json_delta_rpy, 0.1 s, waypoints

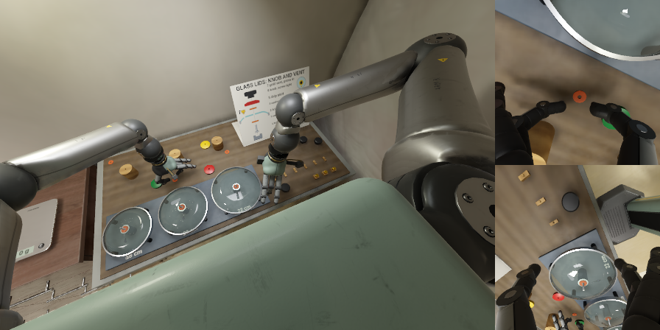R 351 -210 157, 4 8 -100, -92 40 0, 116, tips 0 -68 145, 23 103 129, 0 66 147, -23 103 129. L 567 160 34, 1 1 -100, -34 94 0, 31, tips 0 25 129, 23 -102 129, 0 -23 130, -23 -103 129. Base. Camera 116 -26 731, 47 -20 -86, -38 -92 0

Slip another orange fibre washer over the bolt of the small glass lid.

{"right": {"position": {"x": -0.1, "y": 0.1, "z": 0.0}, "rotation": {"roll": -0.1, "pitch": 0.0, "yaw": 0.0}, "thumb": {"thumb_x": 0.0, "thumb_y": 0.2, "thumb_z": 0.1}, "index": {"index_x": 0.0, "index_y": -0.1, "index_z": 0.1}, "middle": {"middle_x": 0.0, "middle_y": 0.4, "middle_z": -0.1}, "ring": {"ring_x": 0.0, "ring_y": 0.9, "ring_z": -0.9}}, "left": {"position": {"x": -0.1, "y": 2.1, "z": -12.5}, "rotation": {"roll": 0.2, "pitch": 0.2, "yaw": -0.3}, "grip": 0.24, "thumb": {"thumb_x": 0.0, "thumb_y": -0.7, "thumb_z": -0.1}, "index": {"index_x": 0.0, "index_y": 0.5, "index_z": 0.6}, "middle": {"middle_x": 0.0, "middle_y": 0.3, "middle_z": -0.1}, "ring": {"ring_x": 0.0, "ring_y": 0.7, "ring_z": 1.0}}, "base": {"forward": 0.2, "left": 0.4, "turn_left": 0.0}}
